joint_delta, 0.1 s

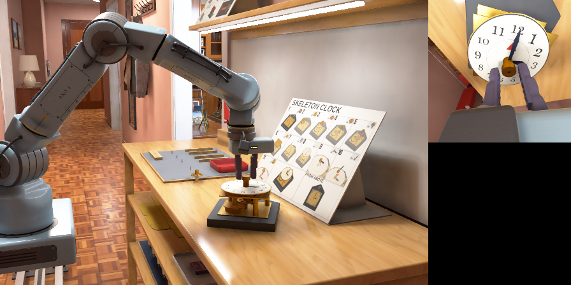R joints 41 38 27 86 -38 71 -113, 573 -233 113, 0 0 -100, 99 -11 0, 26. Torso joints 443. Base. Camera 168 -1188 387, 33 93 -19, 94 -33 0

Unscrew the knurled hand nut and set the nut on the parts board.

R456489438501548489746500
